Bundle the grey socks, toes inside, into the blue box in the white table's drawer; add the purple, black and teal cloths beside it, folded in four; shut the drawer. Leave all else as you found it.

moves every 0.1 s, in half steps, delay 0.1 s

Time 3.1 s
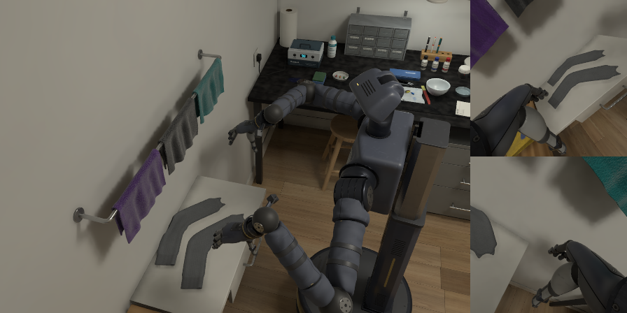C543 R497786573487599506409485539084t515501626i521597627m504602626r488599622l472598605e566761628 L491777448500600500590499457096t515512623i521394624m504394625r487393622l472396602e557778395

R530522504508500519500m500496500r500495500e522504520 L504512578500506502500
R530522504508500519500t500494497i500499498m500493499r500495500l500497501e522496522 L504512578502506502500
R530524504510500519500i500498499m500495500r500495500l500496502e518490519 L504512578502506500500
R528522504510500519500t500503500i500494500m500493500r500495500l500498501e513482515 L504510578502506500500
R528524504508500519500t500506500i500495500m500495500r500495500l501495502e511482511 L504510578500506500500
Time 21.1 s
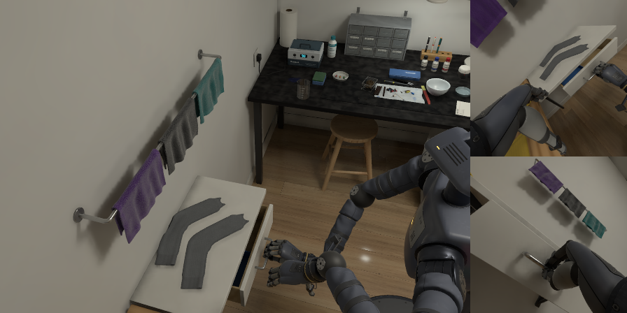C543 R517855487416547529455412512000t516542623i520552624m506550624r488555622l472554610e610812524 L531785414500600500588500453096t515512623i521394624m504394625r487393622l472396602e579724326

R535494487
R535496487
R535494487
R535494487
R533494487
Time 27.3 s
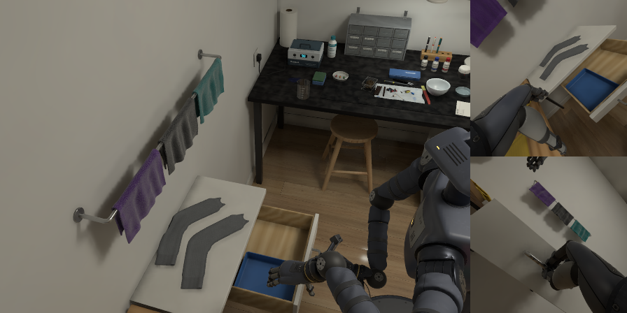C543 R561856472417547529453412509000t516542623i520552624m506550624r488555621l472553609e631822528 L531785414500600500588500452096t515512623i521394624m504394625r487393622l472396602e579724326

R523494492
R523494492
R521494492
R523494492
R525494492
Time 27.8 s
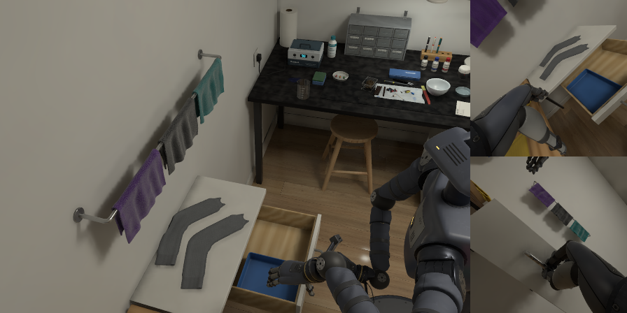C543 R563856472417547530453412509000t516542623i520553624m506550625r488555622l472553609e632823528 L531785414500600500588500453096t515512623i521394624m504394625r487393622l472396602e579724326

R504498500500500500500
hold
hold
hold
hold
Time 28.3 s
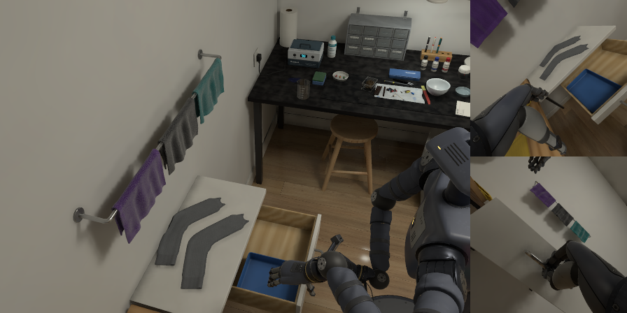C543 R563856472417547530453412508000t517543622i520552624m506550624r488554621l472553609e632823528 L531785414500600500588500453096t515512623i521394624m504394625r487393622l472396602e579724326

R502500500500500500500
hold
hold
R502498500
R500500500500500500500
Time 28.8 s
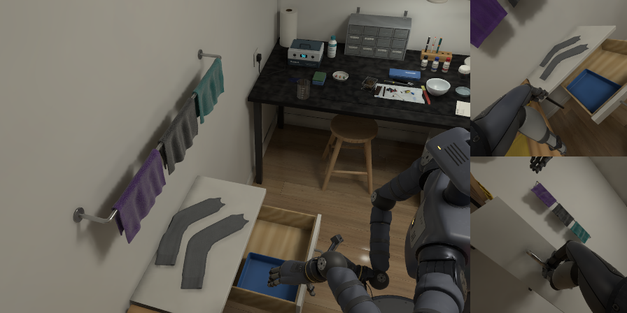C543 R563856472418547532452412507000t517544622i520552624m506549624r488554621l472553609e632823527 L531785414500600500588500452096t515512623i521394624m504394625r487393622l472396602e579724326

hold
hold
Rt505533478i500481490
Rt503528483i500484492m499492496l501498499
Rt501511494i500495498m499497499r500498499l500499500
Rt499497499i500503501m500501500r500501500l500501500
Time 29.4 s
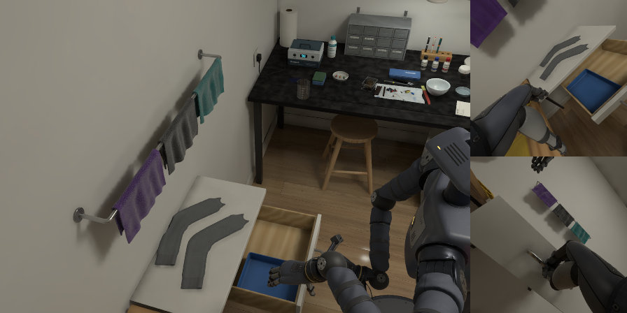C543 R563856472418547532452413506000t517544622i521552624m505549624r488554621l472553609e632823527 L531785414500600500588500452096t515512623i521394624m504394625r487393622l472396602e579724326

Rt499495499i499505501m501502500r500502500l500502500
Rt500495500i500505501m501504500r500504500l500502500
Rt500496500i500505500m501504500r500504500l500503500
Rt500489502i500510500m501510500r500510500l500512500
Rt499487503i500512501m500514501r500510500l500515500
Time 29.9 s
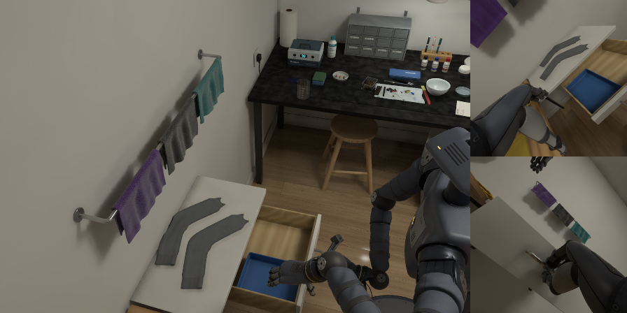C543 R563856472418547532452412507004t516537621i520559625m506554624r488559621l472557609e632823527 L532785414500600500588500453096t515512623i521394624m504394625r487393622l472396602e579724326

Rt499489502r500509500l500508500
Rt499494501m499508501l500506500
Ri501502500m498504501
Rm498502500
Ri501500500
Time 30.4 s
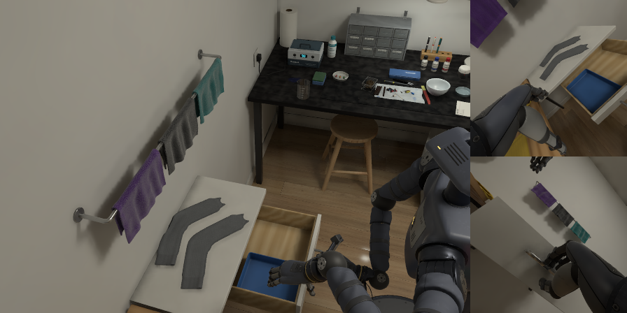C543 R563856472418547531452412507030t515524624i521571626m505569626r488569621l472572610e632823527 L531785414500600500588500453096t515512623i521394624m504394625r487393622l472396602e579724326

hold
hold
R520490496490498501500i500500499m500501500r500501500l500501500
R537480491484498499500t500498500i500501499m500503500r500503500l500502500e529506510
R542468493482500495500e535504515
R532456499481500489500t500497500i500502500m500503500r500503500l500502500e534500521
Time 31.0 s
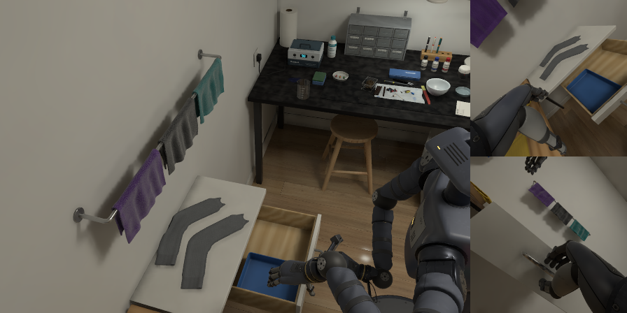C543 R569852471418551526451414515034t515522624i521571625m504571625r488572621l472573610e636824529 L532785414500600500588500452096t515512623i521394624m504394625r487393622l472396602e579724326

R517444507485500483500
R503436514490500477500t500498500i500502500m500502500r500502500l500503500
R495430518492500473500
R494428523492500473500t500498500i500502500m500501500r500502500e490480531
R494432523490502473500m500501500e484482523
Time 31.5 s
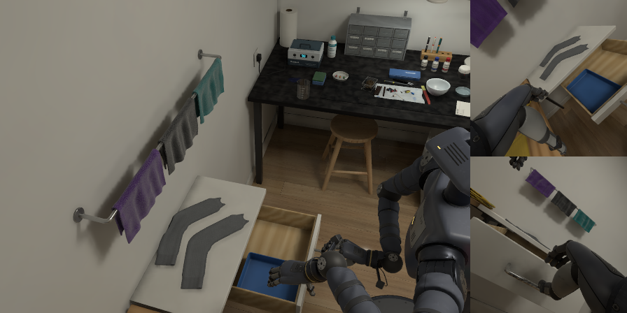C543 R571836474432570520434429524039t515520624i521574625m504574625r488575621l472577610e639820538 L531785414500600500588500453096t515512623i521394624m504394625r487393622l472396602e579724326

R490440525488504473500e483488513
R486444527488506473500e486494505
R480446530490508473500i500501500m500501500l500501500e493504492
R475448534490508473500e485502489
R471452538488508475500r500501500e469494492
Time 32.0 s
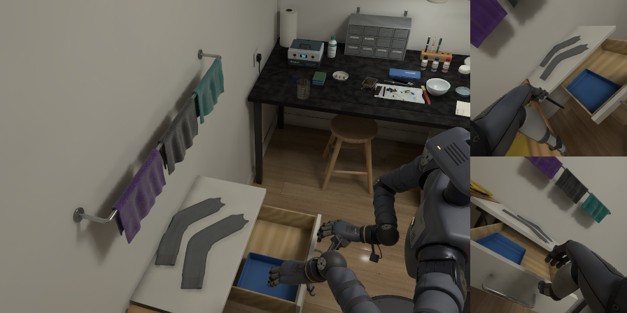C543 R567821482454587514419452534041t515519624i522575625m504575625r488575621l473577610e635819538 L532785414500600500588500453096t515512623i521394624m504394625r487393622l472396602e579724326

R465452541488510475500e456486497
R461454543488510473500t500499500i499501500l500501500
R457458545488508473500
R456462550488508473500i500501500m500501500
R456466548490506475500
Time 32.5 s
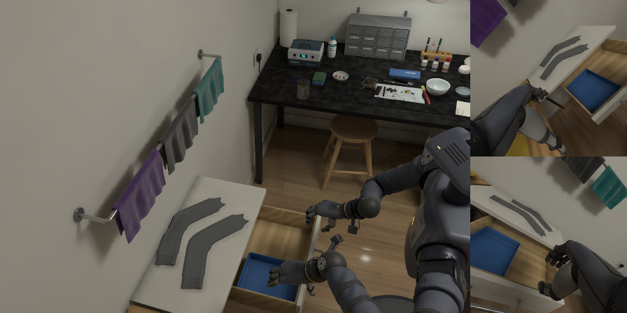C543 R558811492475597507414475544042t514518624i521576625m504575625r488576621l473578610e623814537 L531785414500600500588500453096t515512623i521394624m504394625r487393622l472396602e579724326

R459472541492506479500e447440540
R468480533493506485500e456430556
R478486526495504490500e475452536
R489494511498502494500e489482513
hold
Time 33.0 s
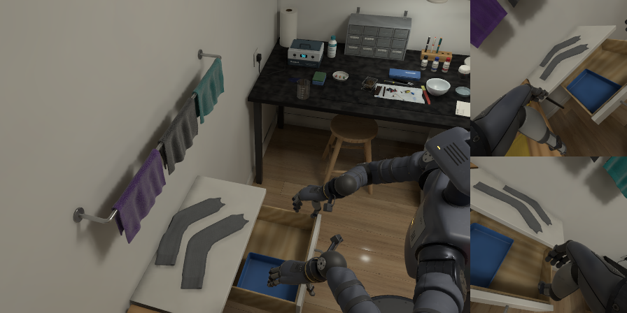C543 R550805501491600501413492549043t514518624i521576625m504576625r488576621l473578610e614802545 L532785414500600500588500452096t515512623i521394624m504394625r487393622l472396602e579724326

R500500500
hold
hold
B507500500
B519500501
